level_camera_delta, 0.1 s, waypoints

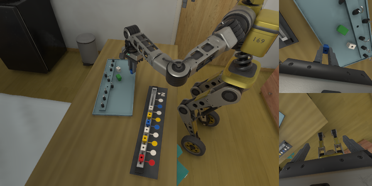R 286 341 1027, 0 100 0, 59 0 81, 110. L -32 576 713, -1 100 0, -72 0 70, 17. Base. Camera 641, 1 73 68, 100 -1 0

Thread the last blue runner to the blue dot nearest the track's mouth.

R500500500 L532500466501485500483 B500500500
